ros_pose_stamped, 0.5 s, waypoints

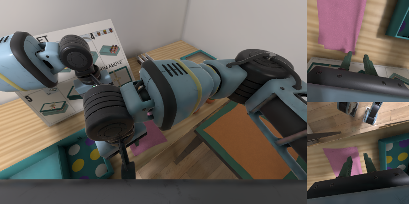R 313 75 65, 1 0 -100, -56 83 0, 35. L 499 203 64, 1 -1 -100, -52 85 -1, 35. Base. Head 0 53. Camera 215 1 431, 60 0 -80, 0 -100 0
right_pose: {position: {x: 0.3130, y: 0.0755, z: 0.0646}, orientation: {x: -0.295, y: 0.955, z: 0.001, w: 0.003}}
right_gripper: {position: 0.0349}
left_pose: {position: {x: 0.4992, y: 0.2025, z: 0.0636}, orientation: {x: -0.271, y: 0.963, z: -0.005, w: 0.006}}
left_gripper: {position: 0.0349}
base: {forward: 0.0000, left: 0.0000, turn_left: 0.000}
head: {pan: 0.001, tilt: 0.929}

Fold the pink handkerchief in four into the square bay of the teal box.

right_pose: {position: {x: 0.3446, y: 0.0455, z: 0.0847}, orientation: {x: -0.439, y: 0.898, z: 0.019, w: 0.013}}
left_pose: {position: {x: 0.4726, y: 0.2178, z: 0.0851}, orientation: {x: -0.116, y: 0.993, z: -0.011, w: 0.023}}
base: {forward: 0.0001, left: 0.0000, turn_left: 0.000}
